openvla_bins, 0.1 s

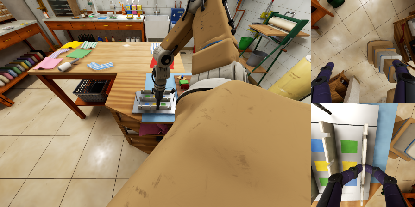R 12 14 650, -6 68 73, -2 73 -68, 0, tips 0 -7 146, 0 9 146. L -441 305 38, 0 64 77, 50 -66 55, 126, tips 0 75 146, 0 -74 147. Base. Head -60 50. Camera 565, 0 -64 -77

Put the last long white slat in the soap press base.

128 128 128 128 128 128 0 128 124 129 128 134 130 128 128 128 128 128 128 255 128 128 128 128 128 128 128 128 128 128 128
